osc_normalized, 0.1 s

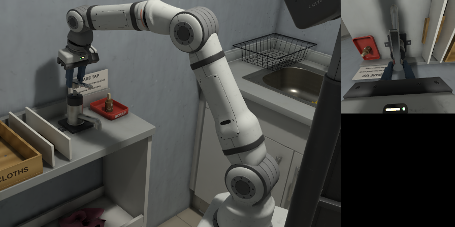R 684 -108 160, 22 -9 -97, 35 94 0, 29. Camera -69 909 724, 33 -82 -47, -91 -41 7

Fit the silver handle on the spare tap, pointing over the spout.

[-0.002, 0.006, -0.012, -0.001, 0.000, 0.013, 1.00]
